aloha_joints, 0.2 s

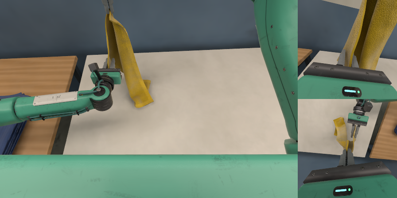R joints 113 -6 -98 56 -64 94 42, 628 131 427, -1 0 -100, -34 94 0, 3. L joints 53 46 -85 124 -30 -78 93, 610 171 217, 100 1 -8, 1 -100 0, 14. Torso joints 688. Base. Head 0 57. Camera 126 2 665, 54 0 -84, 0 -100 0
[0.928, 0.804, -1.492, 2.160, -0.523, -1.366, 1.627, 0.13, 1.981, -0.110, -1.717, 0.981, -1.123, 1.647, 0.725, 0.03, 0.688, 0.000, 0.000, 0.000, -0.002, 1.000]

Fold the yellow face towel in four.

[0.907, 0.826, -1.501, 2.190, -0.582, -1.362, 1.641, 0.15, 1.981, -0.110, -1.717, 0.981, -1.123, 1.646, 0.727, 0.05, 0.688, 0.000, 0.000, 0.000, -0.002, 1.000]
